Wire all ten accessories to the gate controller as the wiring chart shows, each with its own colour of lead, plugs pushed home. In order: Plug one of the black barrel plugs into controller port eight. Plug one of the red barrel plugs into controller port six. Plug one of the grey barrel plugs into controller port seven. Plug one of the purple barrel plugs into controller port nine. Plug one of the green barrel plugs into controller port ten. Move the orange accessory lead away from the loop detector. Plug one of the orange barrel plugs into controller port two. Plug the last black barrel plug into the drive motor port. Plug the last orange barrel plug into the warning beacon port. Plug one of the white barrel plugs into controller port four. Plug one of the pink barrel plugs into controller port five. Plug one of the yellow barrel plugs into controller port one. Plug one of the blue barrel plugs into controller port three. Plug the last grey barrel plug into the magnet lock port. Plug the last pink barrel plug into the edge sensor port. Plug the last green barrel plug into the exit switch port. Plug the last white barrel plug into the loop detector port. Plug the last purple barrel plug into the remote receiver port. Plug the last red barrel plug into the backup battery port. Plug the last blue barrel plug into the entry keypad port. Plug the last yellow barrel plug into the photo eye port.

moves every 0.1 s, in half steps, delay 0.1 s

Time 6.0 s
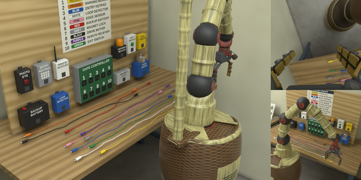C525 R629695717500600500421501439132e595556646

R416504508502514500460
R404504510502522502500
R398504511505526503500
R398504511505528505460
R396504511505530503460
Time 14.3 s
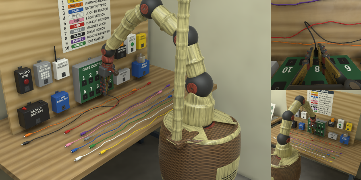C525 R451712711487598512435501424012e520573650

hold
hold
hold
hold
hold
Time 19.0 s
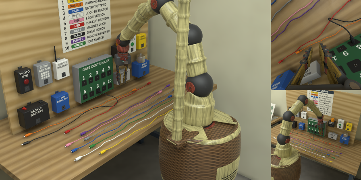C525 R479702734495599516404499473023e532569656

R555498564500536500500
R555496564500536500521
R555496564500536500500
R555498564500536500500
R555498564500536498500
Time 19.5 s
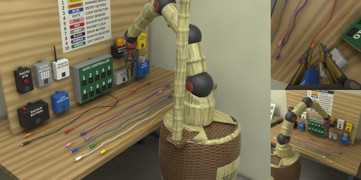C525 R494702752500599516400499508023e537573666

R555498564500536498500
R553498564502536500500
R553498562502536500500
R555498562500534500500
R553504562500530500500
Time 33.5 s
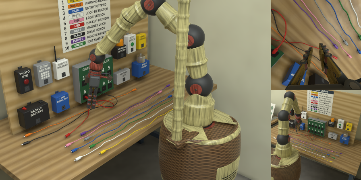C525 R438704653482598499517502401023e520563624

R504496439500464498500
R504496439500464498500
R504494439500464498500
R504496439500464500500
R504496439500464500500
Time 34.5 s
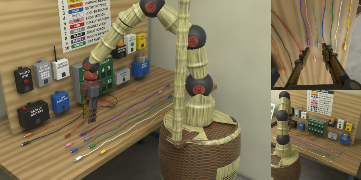C525 R438705620490599491573501432044e519562612

R503514491498498500500
R504502499
hold
hold
R502496500
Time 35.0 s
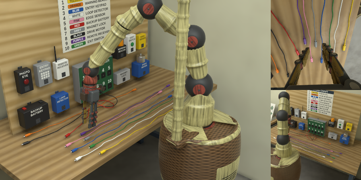C525 R439709617490599490575501434044e516564611

hold
hold
R502496498
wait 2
R502500500500500500475
R502518500
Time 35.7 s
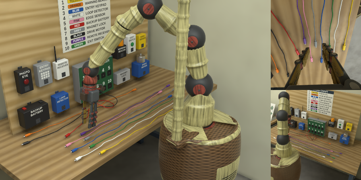C525 R438709617490599490575501434044e516564611

R502540498
R502556498
R502562500
R504554499
R504544499
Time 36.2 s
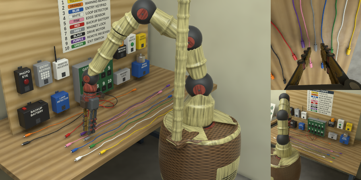C525 R438721616491599490575500434028e509570612

R504528499
R504518499
hold
hold
hold
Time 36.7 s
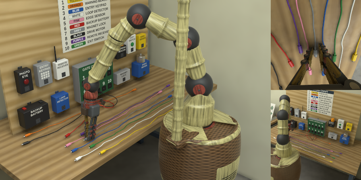C525 R438729616490599490575501434019e505575613

hold
R502502500
R502504500
R502496500
hold
hold
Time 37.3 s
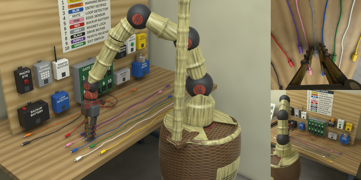C525 R438729616490599490575500434019e505575613

hold
hold
hold
R504498501
R507498503500500500481
hold
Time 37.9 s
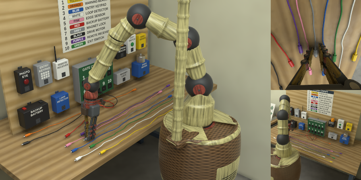C525 R438729617490599490575501434019e505575613

hold
hold
hold
hold
hold
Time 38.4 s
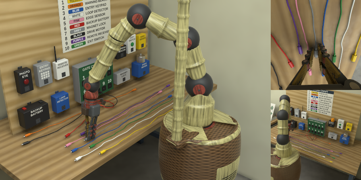C525 R439729617490599490575500434013e505575613

hold
hold
hold
R502492502
R503468506500506502500
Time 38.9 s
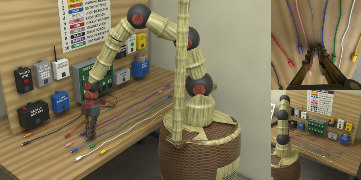C525 R439729617490599490575500434012e505575613

R504444513500514502500
R505436528500522500500
R509444543500530500500
R509456557498536500500
R513470565500538500500
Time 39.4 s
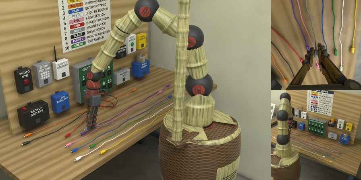C525 R440716624487599492560501420012e513568615

R515480566500536500500
R517484566500536500500
R519486568500536500500
R521490567502538502500
R521492567502538502500
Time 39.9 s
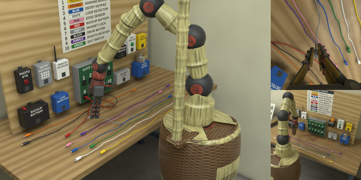C525 R444712643484599495529500404012e519565621

R521492567502536500500
R519492568500536500500
R517492568500536502500
R516492570502536502500
R514492571502538500500
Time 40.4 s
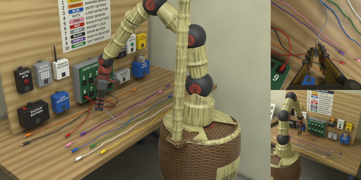C525 R449711662482598501495500400012e522564628

R507494570502538500500
R503492570502536502500
R499492569502536502500
R495494570502536502500
R489496569502536500500
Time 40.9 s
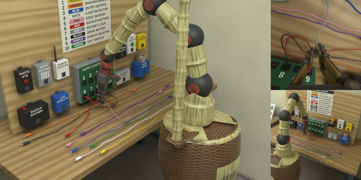C525 R450710681483598507461500408012e522565635

R485498569500536500500
R478502566500532502500
R474506561502524502500
R473508547502514502500
R479508532502506502500
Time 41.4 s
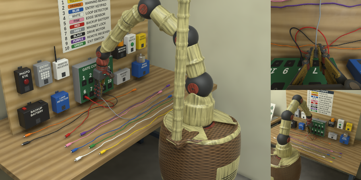C525 R444711699486598511437500423012e517572644

R490504516
hold
hold
hold
hold
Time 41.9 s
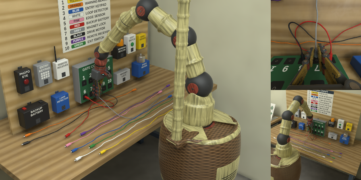C525 R442712702485598512436500424012e515574646

R500498500
R498496500
R494494503
R495494505
R495494507
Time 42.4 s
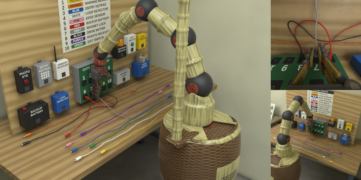C525 R440712703485598512436500423012e514575646

R495494507
R495494507
R495496505
R493492507
R491492510
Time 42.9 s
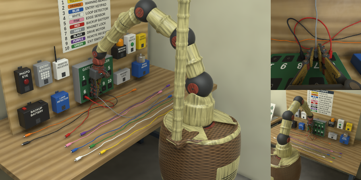C525 R439712704486598512436500424012e513576647

R490492512
R488492512
R486492514
hold
R495494507
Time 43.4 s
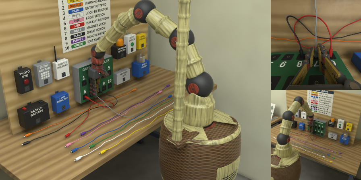C525 R438712705487599511436500423012e512578648

R499494504
R500494502
R504496499
R508496497
hold
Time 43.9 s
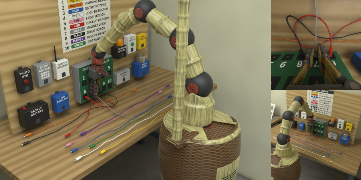C525 R438712705485598512436500423012e512577648

hold
R504494499
hold
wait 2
R504496499500500500510
hold
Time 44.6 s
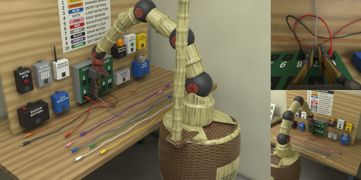C525 R438712705485598512436500423012e513577648

hold
hold
hold
hold
R509490494500502500500
R526474486500504500500
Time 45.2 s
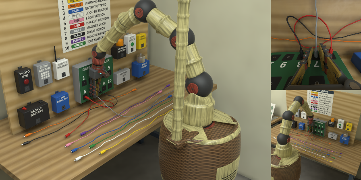C525 R438712705485598512436500423023e513577648

R550460482500510500500
R575454490500520500500
R590458505500528500500
R593472525500534500500
R592486544498536498500
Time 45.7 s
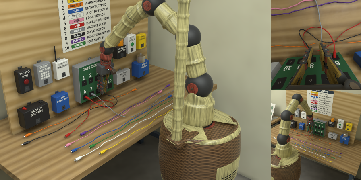C525 R453703703487598515426500433023e524567642

R588494554497536496500
R585496559498538498500
R585498559500538498500
R587496561500536498500
R585496561500536498500
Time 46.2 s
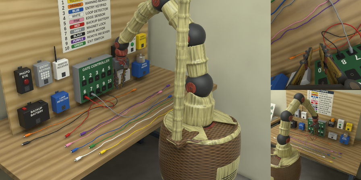C525 R476702717492598516407499462023e534564646

R583498563500538498500
R583500563500538498500
R585498561500536498500
R585498561500536500500
R583498561500538500521
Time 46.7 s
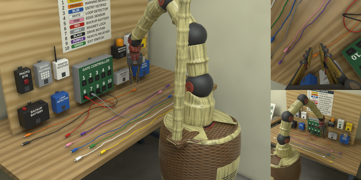C525 R500702733498599516400499496023e542565654

R583500561500538498500
R583498561500536498500
R583498561500536500500
R585498559500538500500
R583500559500538498500
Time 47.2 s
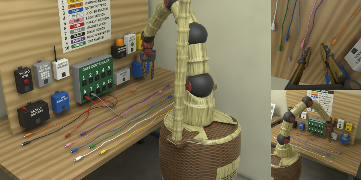C525 R522702750503599515405499530035e550568663

R581500560502536498500
R583502561502534500500
R580504558500530500500
R571510551500522498500
R557516539502514498500
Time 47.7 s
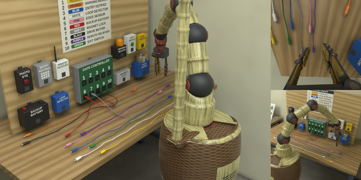C525 R545704767507599512420499560044e558574674

R537522526
R518520513502502500500
R507510503
hold
hold
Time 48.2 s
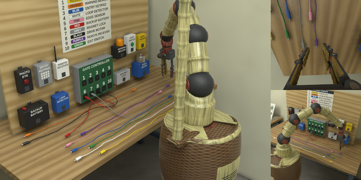C525 R555709774508599511424499565044e562580680

hold
hold
hold
R497496496
hold
hold
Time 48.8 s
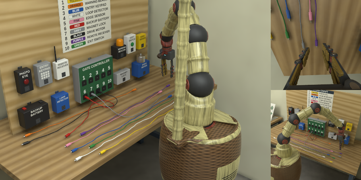C525 R555709773508599512424499565044e561579680

hold
R497518496500500500479
R495542497
R495560495
R495562497
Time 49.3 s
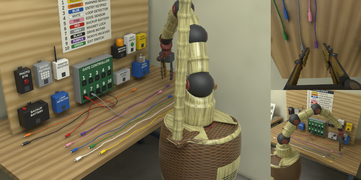C525 R554715773509599511424499565044e561582682

R499556494
R499542496
R500528498
R500516498
R500506498
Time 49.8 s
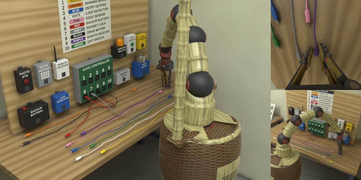C525 R553729773509599511424499565023e560590687

hold
hold
R499500496500500500478
hold
hold
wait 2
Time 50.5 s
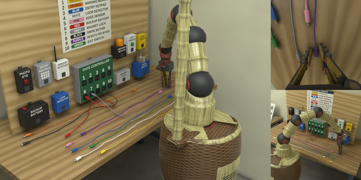C525 R553729773508599512424499565022e560590688

hold
R501498496
hold
hold
hold
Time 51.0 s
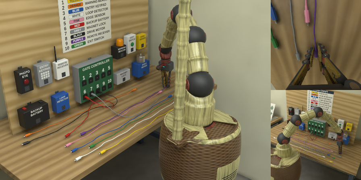C525 R553729773508599512424499565013e560590688

R497482496500498500500
R493458493500494500500
R480438487502486500500
R461434472500476498500
R445446460500468498500
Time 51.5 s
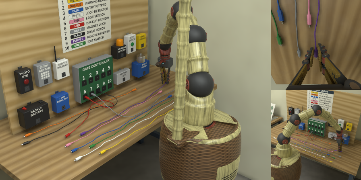C525 R550721771507599513419498559012e559585684

R436464458500466500500
R434478456500466500500
R434484454500464500500
R434486454500464500500
R433486452500464502500
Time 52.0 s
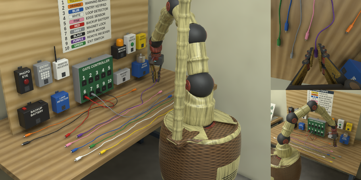C525 R532713760504599516404500529012e553576674

R432488454500464502500
R431492453500466500500
R431494453500466500500
R434494454500464502500
R434492454500464502500
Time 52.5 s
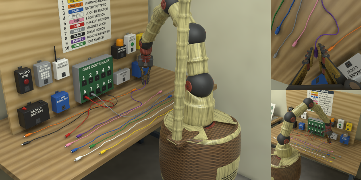C525 R513712748499599517400500496012e546572666

R433492452500464502500
R434492454500466502500
R434492456500466502500
R434494454500464500500
R433494452500464500500
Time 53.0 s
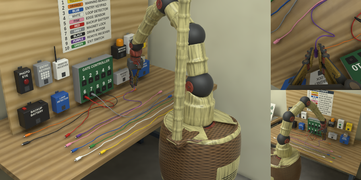C525 R494710736493598517407500464012e539570659

R434494454500464502500
R434494456500464502500
R432494456500466502500
R430494459500466502500
R430498467500470502500
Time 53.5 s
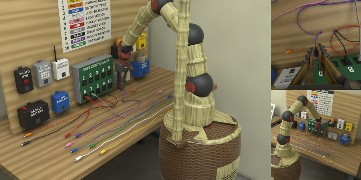C525 R475710724488598515424501435012e532570654

R430504479498476502500
R440510494498484502500
R457512507
R475508510500498502500
hold
